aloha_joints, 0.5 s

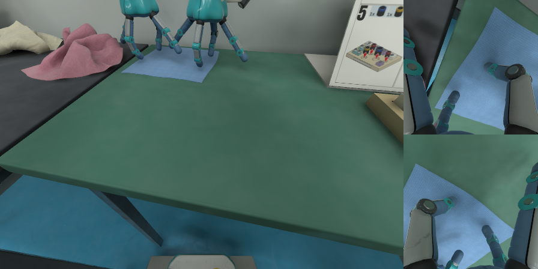R joints 85 9 -66 44 77 -87 -106, 568 -10 799, 1 2 -100, -92 40 0, 56, tips 0 -34 124, 96 0 109, 0 35 123, -96 0 109. L joints 85 25 -74 46 -92 83 8, 610 140 801, 0 -2 -100, 87 -49 1, 56, tips 0 34 123, 96 0 109, 0 -35 123, -96 0 109. Torso joints 351. Base. Head 0 46. Camera 159 0 942, 69 0 -72, 0 -100 0
[1.476, 0.431, -1.284, 0.806, -1.612, 1.456, 0.146, 0.44, 0.000, 0.034, 0.123, 0.096, 0.000, 0.109, 0.000, -0.035, 0.123, -0.096, 0.000, 0.109, 1.489, 0.164, -1.156, 0.772, 1.352, -1.511, -1.858, 0.44, 0.000, -0.034, 0.124, 0.096, 0.000, 0.109, 0.000, 0.035, 0.123, -0.096, 0.000, 0.109, 0.351, 0.000, 0.000, 0.000, 0.000, 0.801]

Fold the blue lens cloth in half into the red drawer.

[1.464, 0.417, -1.290, 0.788, -1.618, 1.440, 0.138, 0.44, 0.000, 0.035, 0.123, 0.096, 0.000, 0.109, 0.000, -0.035, 0.123, -0.096, 0.000, 0.108, 1.477, 0.149, -1.161, 0.747, 1.344, -1.493, -1.870, 0.45, 0.000, -0.035, 0.124, 0.096, 0.000, 0.109, 0.000, 0.035, 0.123, -0.096, 0.000, 0.109, 0.351, 0.000, 0.000, 0.000, -0.002, 0.801]
